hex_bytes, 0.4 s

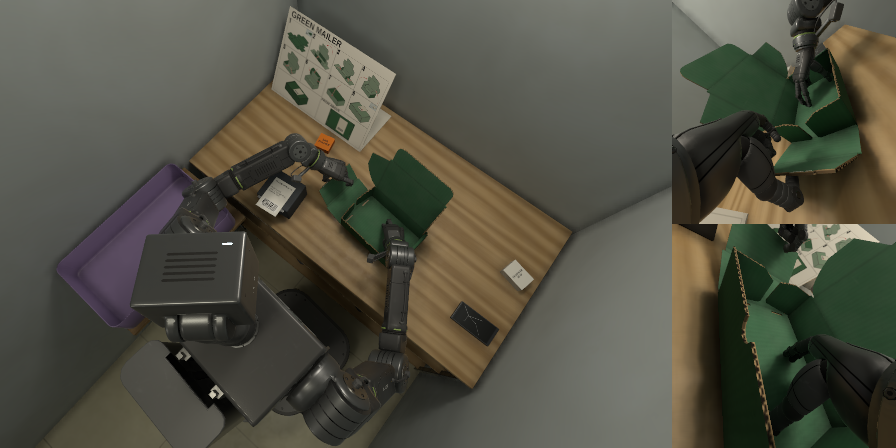R 171 1191 343, 1 100 3, 0 -3 100, 81, tips 13 -10 103, 20 88 104, 5 89 105, -8 34 56, -18 33 50. L 17 1121 507, 20 98 -5, -94 21 26, 30, tips 13 -10 91, 13 -68 92, 5 -37 63, -8 -34 56, -18 -33 50. Base. Camera 1223, 1 95 32, 100 -1 0

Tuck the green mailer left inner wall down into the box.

8008008008008008000008008008008008008008008008008008008008008008009745286F987D8057FAA457F27FE801800800800800800800800800800800800800800800800
